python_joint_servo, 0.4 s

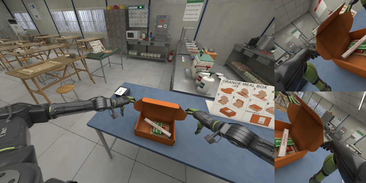R joints 62 65 -79 114 41 -26 37, 516 -186 143, 32 21 -92, 77 51 38, 96, tips 15 -20 119, 21 104 124, 4 106 125, -13 106 122, -28 98 106. L joints 67 68 -86 114 40 -22 39, 512 204 142, 33 -21 -92, -77 51 -39, 96, tips 15 20 119, 21 -104 124, 4 -105 125, -12 -105 121, -28 -102 103. Torso joints 445. Base. Camera 105 25 628, 76 23 -61, 29 -96 0
right.servo_j([1.081, 1.133, -1.386, 1.984, 0.723, -0.451, 0.642])
right.gripper.move(0.096)
right.move_thumb(0.015, -0.020, 0.119)
right.move_index(0.021, 0.104, 0.124)
right.move_middle(0.004, 0.106, 0.125)
right.move_ring(-0.013, 0.106, 0.122)
right.move_little(-0.028, 0.098, 0.106)
left.servo_j([1.169, 1.187, -1.507, 1.986, 0.702, -0.383, 0.687])
left.gripper.move(0.096)
left.move_thumb(0.015, 0.020, 0.119)
left.move_index(0.021, -0.104, 0.124)
left.move_middle(0.004, -0.105, 0.125)
left.move_ring(-0.012, -0.105, 0.121)
left.move_little(-0.028, -0.102, 0.103)
torso.move(0.445)
base.move(0.000, 0.000, 0.000)

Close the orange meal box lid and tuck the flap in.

right.servo_j([1.414, 0.989, -1.553, 1.750, 1.438, -0.590, 0.038])
right.gripper.move(0.085)
right.move_thumb(0.015, -0.006, 0.124)
right.move_index(0.021, 0.091, 0.125)
right.move_middle(0.004, 0.092, 0.125)
right.move_ring(-0.013, 0.092, 0.122)
right.move_little(-0.028, 0.093, 0.108)
left.servo_j([1.520, 1.032, -1.695, 1.760, 1.520, -0.532, -0.012])
left.gripper.move(0.086)
left.move_thumb(0.015, 0.006, 0.125)
left.move_index(0.021, -0.092, 0.125)
left.move_middle(0.004, -0.092, 0.125)
left.move_ring(-0.012, -0.091, 0.122)
left.move_little(-0.028, -0.097, 0.106)
torso.move(0.444)
